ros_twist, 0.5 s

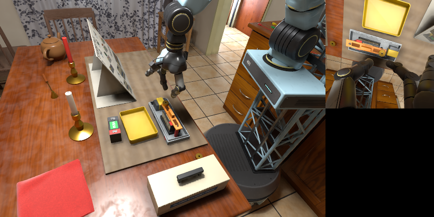R 577 119 172, 0 0 -100, 51 -86 0, 33, tips 0 -30 176, 30 125 157, 0 27 178, -30 123 159. Camera 681 741 648, -10 -72 -68, -100 7 7

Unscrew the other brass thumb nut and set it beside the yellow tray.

twist: {linear: {x: 0.011, y: -0.010, z: -0.060}, angular: {x: 0.00, y: 0.00, z: -0.86}}
gripper: {position: 0.034}
thumb: {thumb_x: 0.000, thumb_y: 0.000, thumb_z: 0.000}
index: {index_x: 0.000, index_y: 0.000, index_z: 0.000}
middle: {middle_x: 0.000, middle_y: 0.000, middle_z: 0.000}
ring: {ring_x: 0.000, ring_y: 0.000, ring_z: 0.000}
